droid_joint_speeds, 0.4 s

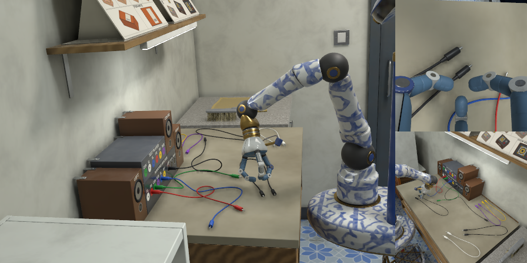R joints -58 14 -52 115 42 76 -71, 367 194 43, -25 48 -84, 57 78 27, 24, tips 0 -20 132, 17 10 132, -17 10 133. Torso joints 380. Base. Camera 29 1586 687, 35 -89 -30, -94 -34 -8

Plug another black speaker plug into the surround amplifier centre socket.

[-0.01, 0.08, 0.08, 0.11, 0.12, -0.15, -0.08, 0.83, 0.000, 0.000, 0.000, 0.000, 0.000, 0.000, 0.000, 0.000, 0.000, 0.000, 0.000, 0.000, 0.000]
